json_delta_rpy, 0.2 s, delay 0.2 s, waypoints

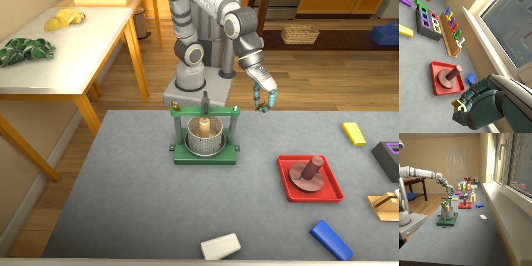R 387 310 192, 0 0 -100, 62 79 1, 10, tips 13 28 104, 18 51 105, 3 51 105. Base. Camera 868 257 576, -65 -17 -74, -25 97 0

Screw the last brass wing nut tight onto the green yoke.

{"arm": {"position": {"x": 21.5, "y": -66.7, "z": 24.0}, "rotation": {"roll": -0.2, "pitch": 0.0, "yaw": -3.1}, "grip": 0.00, "thumb": {"thumb_x": 1.0, "thumb_y": 10.9, "thumb_z": -4.0}, "index": {"index_x": -0.5, "index_y": -6.7, "index_z": -2.1}, "middle": {"middle_x": 0.2, "middle_y": -3.9, "middle_z": -1.7}}, "base": {"forward": 0.0, "left": 0.1, "turn_left": 0.0}}
